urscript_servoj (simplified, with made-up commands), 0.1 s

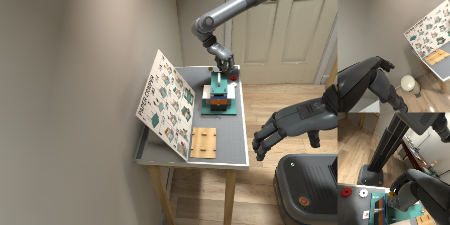R joints 70 41 -72 61 119 -97 -114, 569 -172 946, -4 0 -100, -83 55 3, 17, tips 17 30 123, 25 63 125, 6 62 125, -14 42 56. L joints -25 88 38 105 -92 67 -172, 478 427 1159, 0 0 -100, -100 -1 0, 96, tips 17 13 122, 29 -106 123, 6 -107 125, -18 -107 121. Torso joints 728. Base. Camera 643 778 1609, 17 -70 -69, -99 -10 -14
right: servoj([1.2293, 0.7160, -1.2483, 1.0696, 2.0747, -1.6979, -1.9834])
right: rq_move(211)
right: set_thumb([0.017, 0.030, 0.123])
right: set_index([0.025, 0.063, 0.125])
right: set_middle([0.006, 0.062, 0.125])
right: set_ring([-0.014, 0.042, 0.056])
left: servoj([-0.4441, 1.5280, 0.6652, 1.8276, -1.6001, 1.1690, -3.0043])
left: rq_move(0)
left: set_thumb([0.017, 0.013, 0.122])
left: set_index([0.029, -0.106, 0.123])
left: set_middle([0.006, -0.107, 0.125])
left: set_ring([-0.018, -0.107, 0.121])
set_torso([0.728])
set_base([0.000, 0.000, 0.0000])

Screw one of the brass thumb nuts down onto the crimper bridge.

right: servoj([1.1916, 0.8264, -1.2403, 1.1863, 2.1420, -1.5233, -1.7671])
right: rq_move(250)
right: set_thumb([0.018, 0.042, 0.120])
right: set_index([0.025, 0.058, 0.123])
right: set_middle([0.006, 0.055, 0.122])
right: set_ring([-0.013, 0.042, 0.057])
left: servoj([-0.4433, 1.5303, 0.6669, 1.8298, -1.6002, 1.1712, -3.0006])
set_base([0.000, 0.000, -0.0002])
